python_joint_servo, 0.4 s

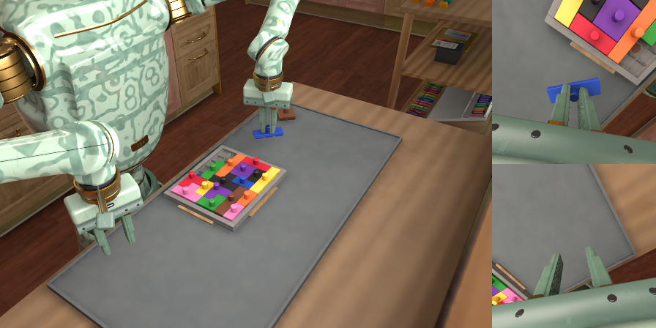R joints 106 67 -97 121 -123 106 41, 434 -302 918, 0 0 -100, -35 -94 0, 34. L joints 122 42 -121 119 119 -81 26, 438 184 890, -1 1 -100, -94 -35 0, 12. Torso joints 252. Base. Camera 929 -578 1491, -47 63 -62, 82 57 -3
right.servo_j([1.857, 1.166, -1.686, 2.107, -2.140, 1.843, 0.717])
right.gripper.move(0.034)
left.servo_j([2.123, 0.727, -2.103, 2.081, 2.076, -1.422, 0.456])
left.gripper.move(0.012)
torso.move(0.252)
base.move(0.000, 0.000, 0.000)

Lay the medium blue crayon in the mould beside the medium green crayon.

right.servo_j([1.858, 1.167, -1.686, 2.108, -2.139, 1.843, 0.716])
left.servo_j([2.178, 0.438, -2.118, 2.161, 2.061, -1.268, 1.182])
left.gripper.move(0.010)
